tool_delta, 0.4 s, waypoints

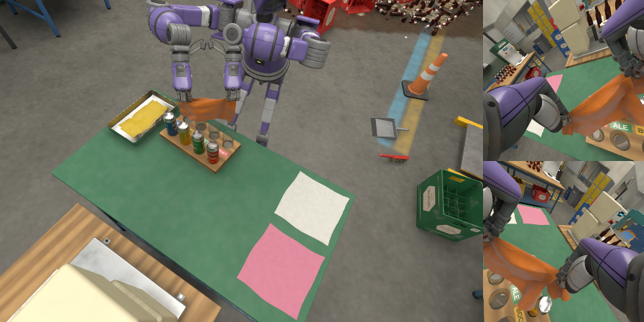R -156 717 715, 0 100 0, 7 0 -100, 0, tips 14 35 123, 21 45 124, 4 45 125, -13 47 122. L -1 716 730, 0 100 -1, -6 1 100, 0, tips 17 -36 123, 17 -48 125, 5 -41 123, -13 -47 122. Base. Camera 1035, 5 85 53, 100 -6 0

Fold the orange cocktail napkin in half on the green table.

R500500500t504518493i498490495m501495497 L500500500t500484494i502514494m500501499 B528569473
